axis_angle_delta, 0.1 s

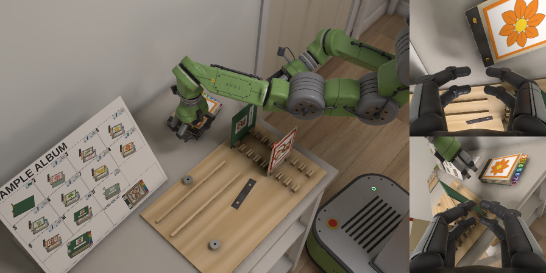R 421 316 114, 15 85 -50, 70 -45 -56, 8, tips 19 -12 146, 18 12 147, -18 12 146, -18 -12 146. L 489 547 65, 0 0 -100, -5 -100 0, 23, tips 18 20 131, 18 -19 130, -18 -19 130, -18 19 130. Base. Camera -231 1064 1236, 47 -37 -80, -63 -78 -1

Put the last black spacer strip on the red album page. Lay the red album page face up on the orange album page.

right position: -2.7 -0.5 0.7; rotation: -0.29 -0.57 0.77 10.4; gripper: 0.8; thumb: 0.0 0.0 0.0; index: 0.0 0.0 0.0; middle: 0.0 0.0 0.0; ring: 0.0 0.0 0.1
left position: -2.8 0.4 0.2; rotation: -0.02 0.02 -1.00 9.5; gripper: 2.3; index: 0.0 0.0 0.0; middle: 0.0 0.1 0.0; ring: 0.0 0.0 0.0
base: 0.0 0.0 0.0
